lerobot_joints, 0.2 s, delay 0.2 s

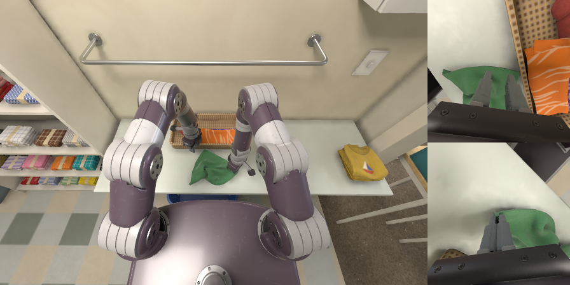R joints -14 60 7 115 -3 -2 -31, 370 -109 48, -1 0 -100, -75 66 1, 4. L joints -12 45 25 86 0 23 -105, 470 102 109, 1 0 -100, 89 -47 1, 27. Torso joints 812. Base. Head 0 57. Camera 13 0 874, 54 0 -84, 0 -100 0
{"right_j1.pos": -14.5, "right_j2.pos": 59.8, "right_j3.pos": 7.4, "right_j4.pos": 115.3, "right_j5.pos": -3.1, "right_j6.pos": -2.3, "right_j7.pos": -31.0, "right_grip.pos": 4, "left_j1.pos": -12.1, "left_j2.pos": 45.4, "left_j3.pos": 24.6, "left_j4.pos": 86.3, "left_j5.pos": -0.5, "left_j6.pos": 23.0, "left_j7.pos": -105.2, "left_grip.pos": 29, "t1.pos": 811.6, "forward.pos": 0.0, "left.pos": 0.0, "turn_left.pos": 0.0, "pan.pos": 0.1, "tilt.pos": 57.4}

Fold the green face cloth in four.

{"right_j1.pos": -11.5, "right_j2.pos": 58.6, "right_j3.pos": 9.8, "right_j4.pos": 117.5, "right_j5.pos": -2.0, "right_j6.pos": -5.5, "right_j7.pos": -42.0, "right_grip.pos": 4, "left_j1.pos": -12.1, "left_j2.pos": 45.4, "left_j3.pos": 24.6, "left_j4.pos": 86.3, "left_j5.pos": -0.5, "left_j6.pos": 23.0, "left_j7.pos": -105.2, "left_grip.pos": 29, "t1.pos": 811.6, "forward.pos": 0.0, "left.pos": 0.3, "turn_left.pos": 0.0, "pan.pos": 0.1, "tilt.pos": 57.4}
